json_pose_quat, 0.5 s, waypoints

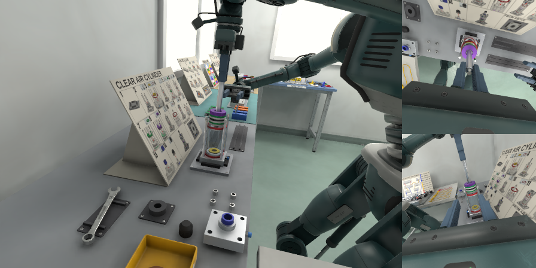R 424 -256 967, 12 99 -1, 99 -12 0, 40. L 444 -64 1056, 1 0 -100, -5 -100 -1, 15. Base. Camera 376 608 1143, 16 -92 -37, -98 -20 7
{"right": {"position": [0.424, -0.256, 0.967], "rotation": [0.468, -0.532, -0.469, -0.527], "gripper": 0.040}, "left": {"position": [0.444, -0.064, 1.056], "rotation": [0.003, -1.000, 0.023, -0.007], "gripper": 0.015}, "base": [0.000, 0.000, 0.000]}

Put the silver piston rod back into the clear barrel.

{"right": {"rotation": [0.469, -0.526, -0.472, -0.530]}, "left": {"position": [0.443, -0.064, 1.046], "rotation": [0.002, -1.000, 0.020, -0.007], "gripper": 0.000}}
